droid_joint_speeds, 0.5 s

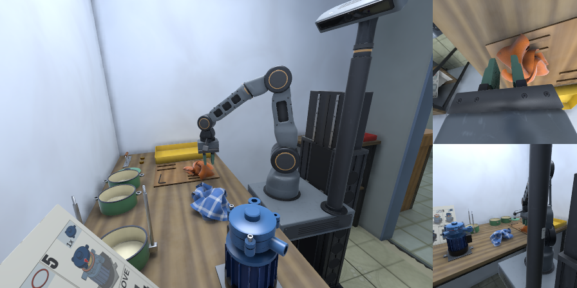R joints 29 2 125 0 54 -114, 356 -163 92, -1 1 -100, 100 -10 -1, 24. Torso joints 377. Base. Camera 510 679 445, -21 -93 -30, -97 23 -2

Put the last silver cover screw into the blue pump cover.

[0.06, 0.15, 0.05, 0.01, -0.22, -0.11, 0.74, 0.000, 0.000, 0.000, 0.000]
